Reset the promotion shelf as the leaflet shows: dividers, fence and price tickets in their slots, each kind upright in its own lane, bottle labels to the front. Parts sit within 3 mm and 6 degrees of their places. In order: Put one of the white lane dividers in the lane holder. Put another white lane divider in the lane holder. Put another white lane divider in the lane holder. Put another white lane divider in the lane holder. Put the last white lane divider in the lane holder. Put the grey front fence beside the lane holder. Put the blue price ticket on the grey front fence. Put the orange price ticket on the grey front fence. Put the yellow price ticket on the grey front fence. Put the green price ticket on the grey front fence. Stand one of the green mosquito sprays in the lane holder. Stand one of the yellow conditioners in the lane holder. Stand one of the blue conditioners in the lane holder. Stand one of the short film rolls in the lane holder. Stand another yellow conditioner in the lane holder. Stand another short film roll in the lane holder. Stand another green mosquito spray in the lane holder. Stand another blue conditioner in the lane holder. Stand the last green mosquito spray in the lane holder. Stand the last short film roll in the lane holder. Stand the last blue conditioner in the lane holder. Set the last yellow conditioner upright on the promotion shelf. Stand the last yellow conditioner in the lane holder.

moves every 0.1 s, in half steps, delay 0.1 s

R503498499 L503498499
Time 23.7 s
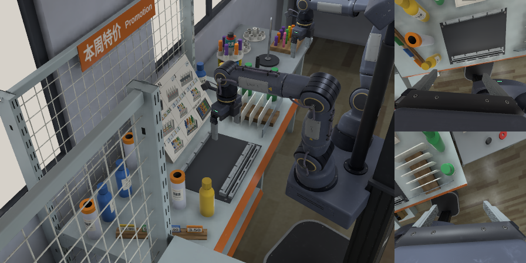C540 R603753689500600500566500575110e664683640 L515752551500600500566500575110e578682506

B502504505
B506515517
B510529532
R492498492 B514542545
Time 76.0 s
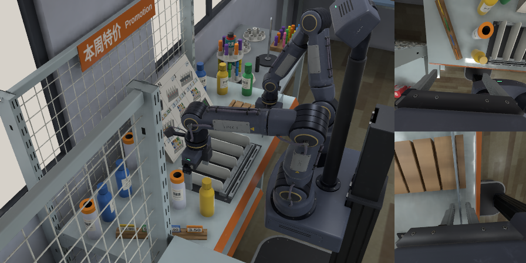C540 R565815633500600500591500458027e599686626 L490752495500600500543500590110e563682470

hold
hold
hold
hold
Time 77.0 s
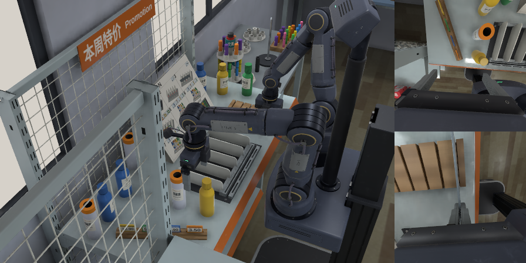C540 R565808633499600500591500458003e606684623 L488754495500600500542500591110e561682470

R480450412 L461594495500478500460
R476466390501500498500 L455606494499474502460
R472476380 L453612493499472502460
R467484376 L453612493501472503464
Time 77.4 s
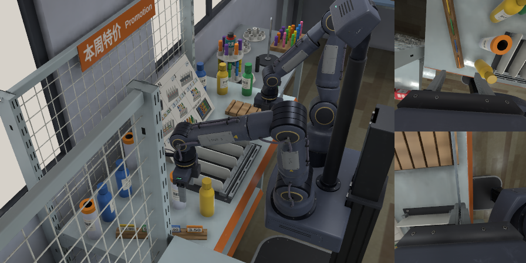C540 R561797615500600501591501458003e614682617 L480773494501600500527500596061e548683474

R460488377 L455608494501472503500
R452486380 L459600494500474500500
R441486387 L469576496500484500500
R434488388e405508463 L482552497501492503500
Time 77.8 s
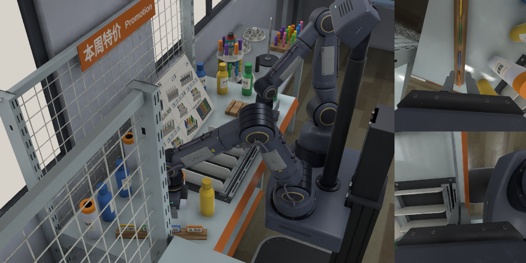C540 R552794589500600501591500458003e602681614 L470797493501600500507500600025e529689479

R426488396500502500500 L494522498
R420492400 L500506500
R420508406
R424526416
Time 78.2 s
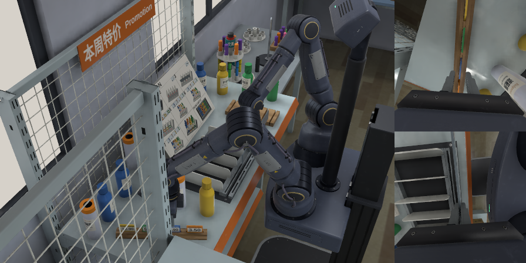C540 R535791566501600502590500457003e582683604 L467804492500600500503500600025e523692480

R441552439
R461574458
R482570482e453530452
R495556496e474520459
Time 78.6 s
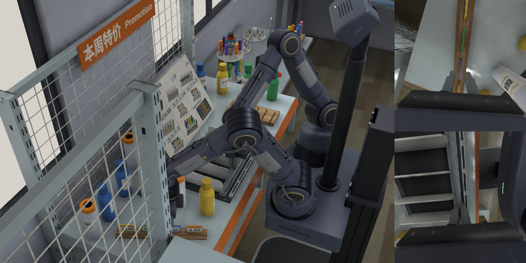C540 R522802551501600501590500457003e564691591 L467804492500600500503500600025e523692480

R501530503e488510478
hold
hold
hold
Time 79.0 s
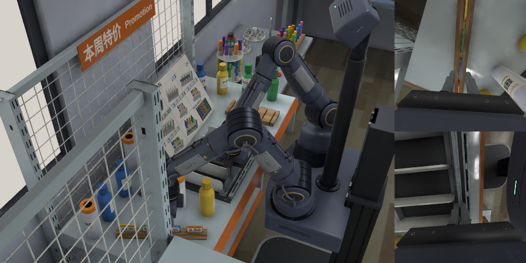C540 R521809551500600501590500457003e561693585 L467804492500600500503500600025e523692480

R502498501
hold
L504496500
hold
L504496502
hold
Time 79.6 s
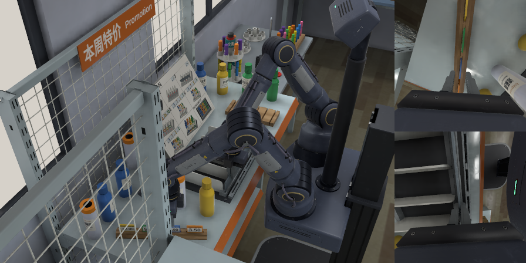C540 R521809551500600501590500457003e561693585 L467804492500600500503500600025e524691480

hold
R502504501
R502510501
R502512501
R504510502e497504486
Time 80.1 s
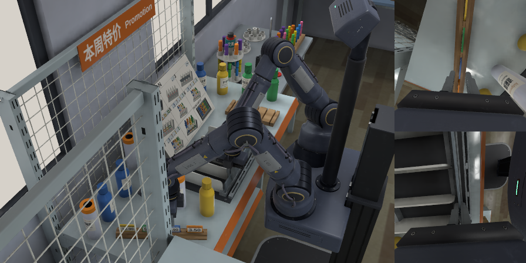C540 R521811551501600501590500457003e560694585 L467804492500600500503500600025e524691480

R504510502e499504482
R502510501e496504483
R502506501
hold
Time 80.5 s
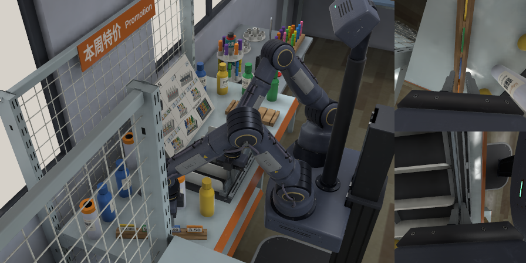C540 R521813551501600501590500457003e560694582 L467803492500600500503500600025e524691480

hold
hold
R504506502 L502522501
R504514502497500501500 L502546501500498500500
L502552501
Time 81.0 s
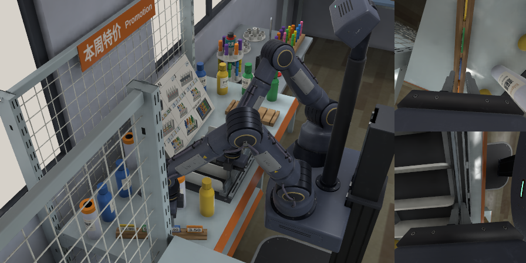C540 R521814551500600501590500457003e559695581 L467804492500600500503500600025e522692481

L502544501
L504526500
hold
L502498501499500502500
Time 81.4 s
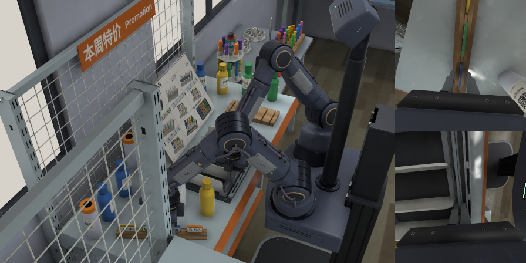C540 R521816551500600500590500457003e559695582 L467815492501600500502500600025e516696482

R502500501500500500511 L501498503499500502474
hold
L502498501
hold
